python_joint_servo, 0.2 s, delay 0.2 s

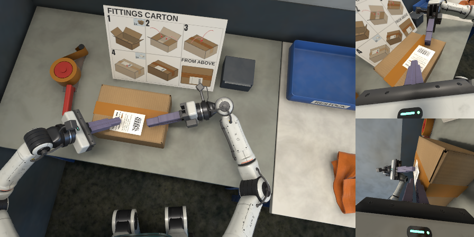R joints 49 34 -35 76 -52 80 18, 507 -66 123, -12 98 -16, 2 -15 -99, 10. L joints 60 43 -45 111 -98 68 -7, 518 55 122, 36 -69 -63, -89 -46 0, 0. Torso joints 210. Base. Camera 268 -148 995, 27 -1 -96, -6 -100 0
right.servo_j([0.859, 0.595, -0.615, 1.334, -0.916, 1.398, 0.306])
right.gripper.move(0.010)
left.servo_j([1.043, 0.749, -0.787, 1.939, -1.718, 1.187, -0.115])
left.gripper.move(0.000)
torso.move(0.210)
base.move(0.000, 0.000, 0.000)

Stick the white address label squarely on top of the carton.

right.servo_j([0.853, 0.607, -0.608, 1.299, -0.905, 1.431, 0.275])
left.servo_j([1.047, 0.733, -0.801, 1.940, -1.735, 1.194, -0.097])
